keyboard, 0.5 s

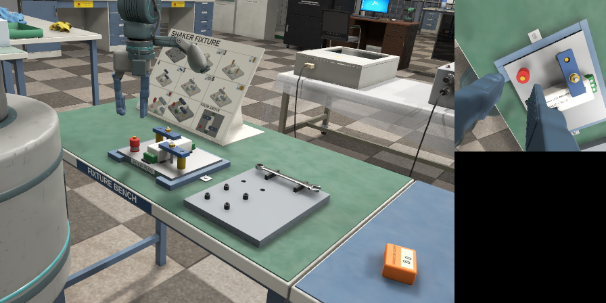R -192 326 987, -1 100 -1, 99 1 12, 34. Base. Camera 450, 3 39 92, 100 -7 0

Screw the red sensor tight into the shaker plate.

esc
